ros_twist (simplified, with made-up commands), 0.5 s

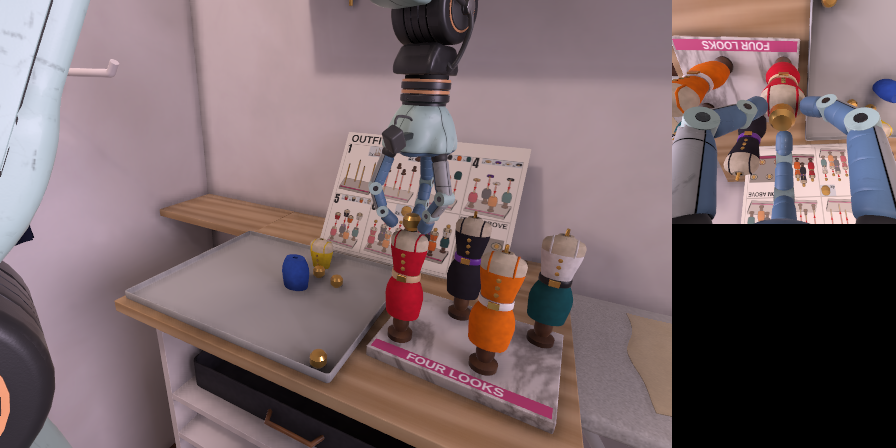R 355 -288 212, -1 0 -100, 80 60 -1, 35, tips 0 -26 147, 22 13 147, -22 13 147. Base. Camera -143 -244 385, 93 11 -36, 13 -99 3

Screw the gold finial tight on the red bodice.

twist: {linear: {x: -0.002, y: 0.001, z: 0.000}, angular: {x: 0.01, y: 0.00, z: 2.08}}
gripper: {position: 0.030}
thumb: {thumb_x: 0.000, thumb_y: 0.002, thumb_z: 0.000}
index: {index_x: -0.003, index_y: -0.001, index_z: 0.000}
middle: {middle_x: 0.002, middle_y: -0.002, middle_z: 0.000}
cmd_vel: {linear: {x: 0.000, y: 0.000}, angular: {z: 0.000}}
